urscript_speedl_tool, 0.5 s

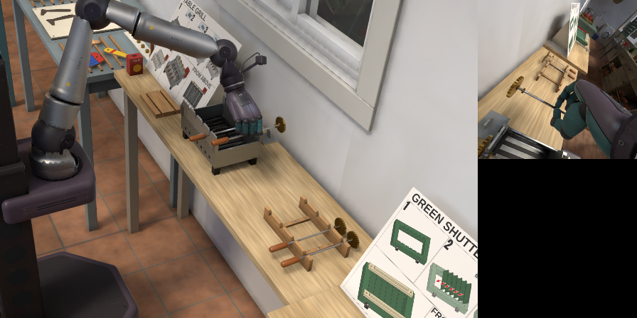R 116 1005 1472, 11 99 6, 49 0 -87, 0, tips 18 37 106, 19 52 108, 7 45 64, -10 42 57, -22 41 52. Base. Camera 1171, 5 59 80, 100 -8 0

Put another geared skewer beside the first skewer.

speedl(in_tool([-0.018, -0.216, -0.008, 0.00, 0.00, 0.00]), a=5)
rq_move(255)
set_thumb([0.000, 0.000, 0.000])
set_index([0.000, 0.000, 0.000])
set_middle([0.000, 0.000, 0.000])
set_ring([0.000, 0.000, 0.000])
set_little([0.000, 0.000, 0.000])
set_base([0.000, 0.000, 0.000])
